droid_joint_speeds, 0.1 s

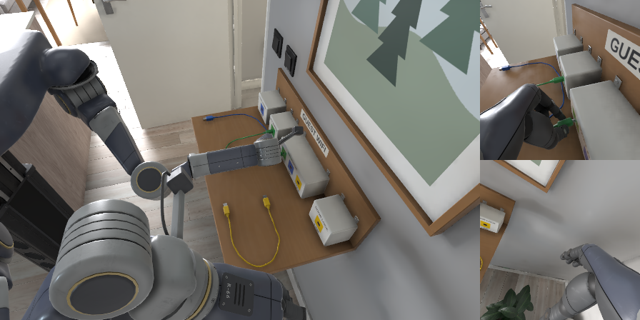R joints 45 96 -46 83 68 -104 30, 546 -258 347, 0 0 -100, 100 0 0, 96, tips 15 -12 123, 21 106 124, 4 106 125, -13 107 122, -28 104 102. L joints -35 67 72 57 -103 -76 114, 618 293 45, 41 22 -89, 47 -88 0, 0, tips 14 -36 124, 16 -56 126, 7 -44 64, -10 -41 58, -22 -41 52. Torso joints 568. Base. Camera 543 -344 766, -5 64 -77, 100 8 0

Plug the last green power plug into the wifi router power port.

[-0.01, 0.00, -0.01, -0.02, -0.01, 0.01, -0.01, 0.00, 0.000, 0.000, 0.000, 0.000, 0.000, 0.000, 0.000, 0.000, 0.000, 0.000, 0.000, 0.000, 0.000, 0.000, 0.000, 0.10, 0.00, -0.08, -0.25, -0.08, -0.09, 0.28, 1.00, 0.000, 0.000, 0.000, 0.000, 0.000, 0.000, 0.000, 0.000, 0.000, 0.000, 0.000, 0.000, 0.000, 0.000, 0.000, 0.000, -0.003, 0.000, 0.01]
